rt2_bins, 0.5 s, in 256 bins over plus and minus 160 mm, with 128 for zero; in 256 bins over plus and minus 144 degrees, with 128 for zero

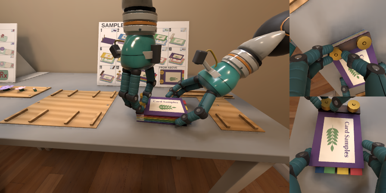R 418 -105 26, 11 67 -73, 99 -9 7, 87, tips 0 -53 146, 12 52 146, -12 50 147. L 410 -8 51, 0 0 -100, 78 -62 0, 14, tips 0 15 145, 12 -16 146, -12 -16 146. Base. Head -3 30. Camera 198 -5 189, 87 -4 -50, -5 -100 0

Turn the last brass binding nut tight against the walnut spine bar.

0 128 128 128 128 128 128 109 128 128 128 128 128 128 128 128 128 128 128 128 128 128 133 207 128 141 131 128 116 131 128 117 131 128 128 128 128 128
